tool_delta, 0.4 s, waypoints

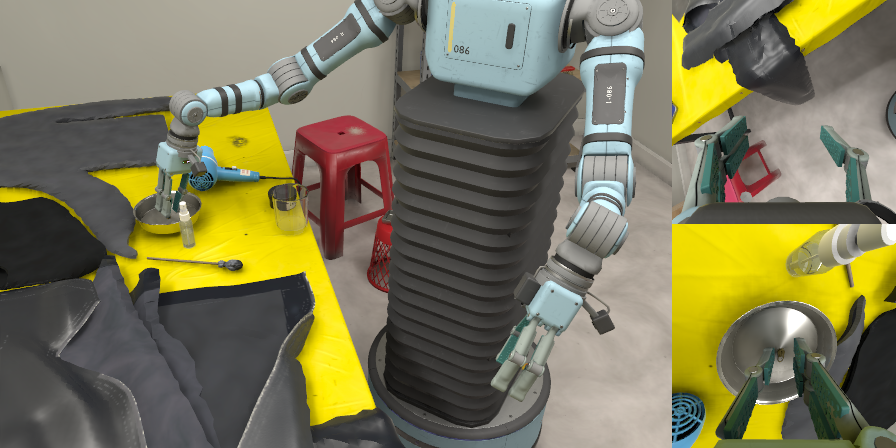R -377 708 1192, -29 95 -8, -67 -26 -70, 24. L 235 648 626, -45 85 -26, 19 38 91, 90. Camera 758, -1 54 84, 100 1 0

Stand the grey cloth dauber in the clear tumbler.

R541486443505504483503 L500500500
